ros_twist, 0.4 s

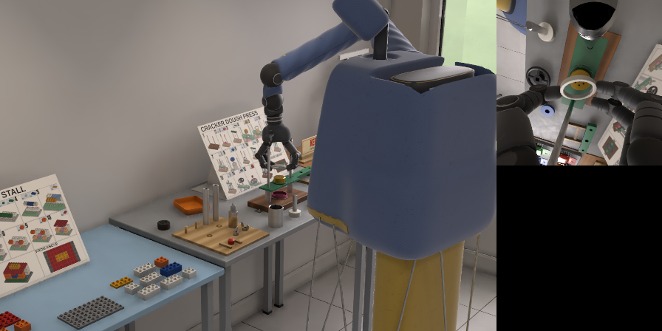R 657 -201 869, -10 -6 -99, 93 35 -12, 47, tips 0 -38 162, 15 34 160, -15 31 160. Base. Camera -1339 1729 1815, 71 -63 -32, -66 -75 0

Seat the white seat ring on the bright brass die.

twist: {linear: {x: -0.017, y: 0.019, z: -0.015}, angular: {x: 0.15, y: -0.19, z: 0.13}}
gripper: {position: 0.044}
thumb: {thumb_x: 0.000, thumb_y: 0.000, thumb_z: 0.000}
index: {index_x: 0.000, index_y: 0.000, index_z: 0.000}
middle: {middle_x: 0.000, middle_y: 0.000, middle_z: 0.000}
cmd_vel: {linear: {x: 0.000, y: 0.000}, angular: {z: 0.000}}
